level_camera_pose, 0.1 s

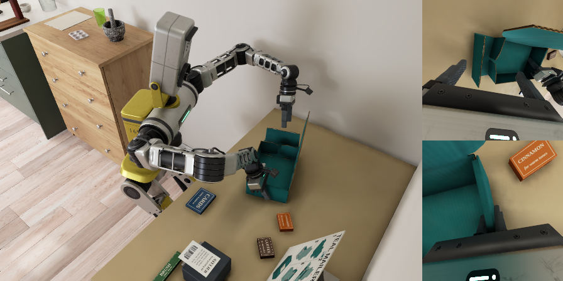R 190 1062 832, 41 90 -14, -34 0 -94, 9. L 295 930 1122, -2 90 -44, -36 -42 -84, 110. Base. Camera 1082, -2 68 74, 100 3 0
R548765458541590486466500406009 L574733530498590456464458416110 B500500500

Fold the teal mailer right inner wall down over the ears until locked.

R548766458542590485466500406008 L574736531497589454464456417110
